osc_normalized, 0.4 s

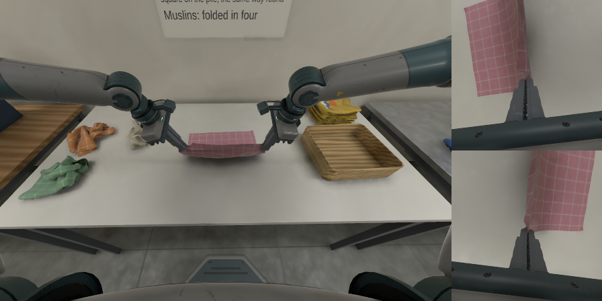R 525 -151 149, 18 14 -97, 98 -2 18, 2. L 526 162 148, 18 -31 -94, -98 -3 -18, 3. Base. Head 0 49. Camera 133 0 575, 66 0 -75, 0 -100 0

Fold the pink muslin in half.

[-0.262, 0.001, -0.159, -0.001, 0.031, -0.002, 0.95, -0.261, -0.003, -0.160, -0.001, 0.021, -0.010, 0.91, 0.000, 0.000, 0.000, 0.000, 0.000]
